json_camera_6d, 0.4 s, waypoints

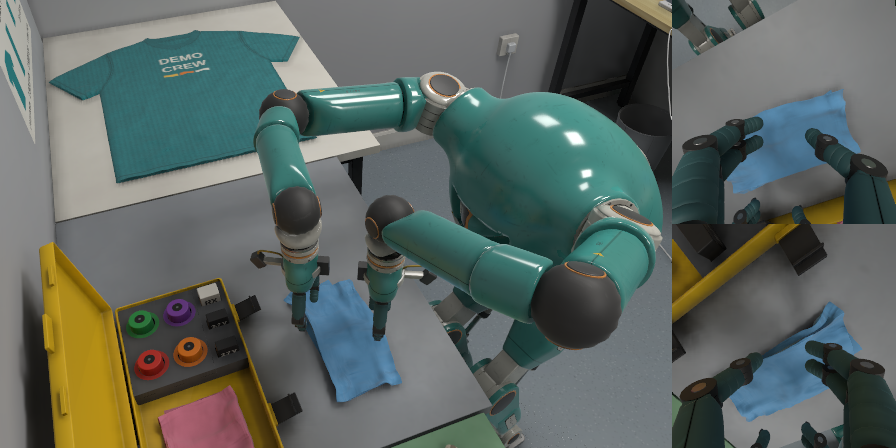R -55 149 1048, 1 72 69, 11 -69 72, 46, tips 0 -32 145, 12 31 147, -12 31 147. L 75 163 1035, -2 72 69, -11 69 -72, 46, tips 0 32 146, 12 -30 146, -12 -31 147. Base. Camera 1689, 0 -72 -70
{"right": {"position": [-0.055, 0.149, 1.048], "rotation": [-0.993, -0.068, 0.092, 0.114, -0.689, 0.715], "gripper": 0.046, "thumb": [0.000, -0.032, 0.145], "index": [0.012, 0.031, 0.147], "middle": [-0.012, 0.031, 0.147]}, "left": {"position": [0.075, 0.163, 1.035], "rotation": [0.994, 0.088, -0.064, -0.107, 0.687, -0.719], "gripper": 0.046, "thumb": [0.000, 0.032, 0.146], "index": [0.012, -0.030, 0.146], "middle": [-0.012, -0.031, 0.147]}, "base": [0.000, 0.000, 0.000]}

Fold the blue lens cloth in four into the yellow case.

{"right": {"position": [-0.031, 0.172, 1.040], "rotation": [-0.945, 0.240, -0.221, -0.325, -0.653, 0.684], "gripper": 0.046, "thumb": [0.000, -0.032, 0.146], "index": [0.012, 0.031, 0.147], "middle": [-0.012, 0.031, 0.147]}, "left": {"position": [0.058, 0.153, 1.061], "rotation": [0.940, -0.212, 0.267, 0.339, 0.654, -0.676], "gripper": 0.046, "thumb": [0.000, 0.032, 0.146], "index": [0.012, -0.031, 0.146], "middle": [-0.012, -0.031, 0.146]}, "base": [0.000, 0.000, 0.000]}
